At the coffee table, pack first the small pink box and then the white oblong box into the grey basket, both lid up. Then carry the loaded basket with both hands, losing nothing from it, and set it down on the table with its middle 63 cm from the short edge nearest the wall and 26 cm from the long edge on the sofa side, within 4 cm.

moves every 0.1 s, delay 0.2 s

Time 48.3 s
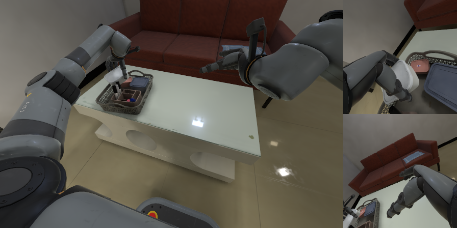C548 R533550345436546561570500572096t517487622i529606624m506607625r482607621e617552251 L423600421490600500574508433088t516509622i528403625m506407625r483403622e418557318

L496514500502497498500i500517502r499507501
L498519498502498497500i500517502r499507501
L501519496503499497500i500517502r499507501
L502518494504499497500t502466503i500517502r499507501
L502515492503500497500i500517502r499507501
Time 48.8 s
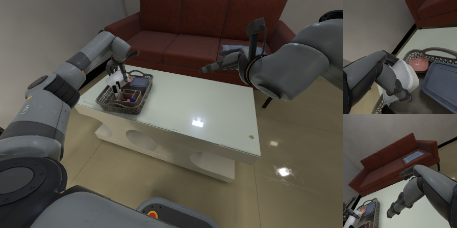C548 R533550345436546561570500572096t517487622i529606624m506607625r482607621e617552251 L422608420494600503576507435088t516509622i528403625m506407625r483403622e416560316

L500511490i500517502r499507501
L498509489499500501500i500517502m499511500r499507501
L498512492495500505500i500517502m499511500r499507501
L499516497491500507500i500517502m499511500r499506501
L501524500488500509500t501467503i500517502m499511499r499506500
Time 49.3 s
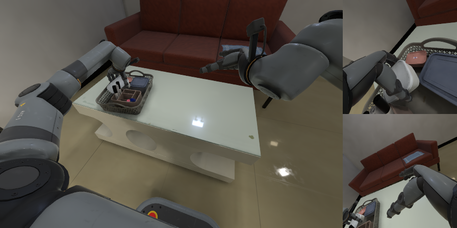C548 R533549346436546562570500572096t517487622i529606624m506607625r482607621e617552251 L422614416494600504576507435088t517509622i528403625m506407625r483403622e412563313

L501531500487500511500i500518502m499511499r499505500
L501530501488501511500i500518503m499512499r499505500e536500515
L500516500492500508500i501517502m499510499r499506501e531495512
L500509500496500505500i501518502r499506501e521497507
L500509501498500503500i500519502r499506501e515500504
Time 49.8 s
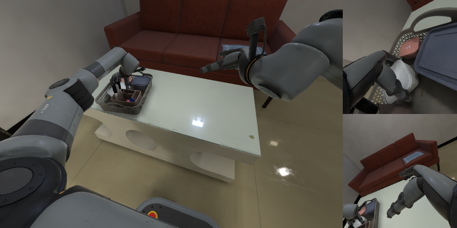C548 R533549345436546562570500572096t517487622i529606624m506607625r482607621e617552251 L422625415478596484575506434088t516510622i528402625m506408625r483404621e428562321

Lt502466503i501517502m499509500r499505500e506500501
L499505500i501516502m499509500r499505500
Li501517502m499509500r498505500
Li501517502r499506500
Lt503475504i501513502m499507500r499505500
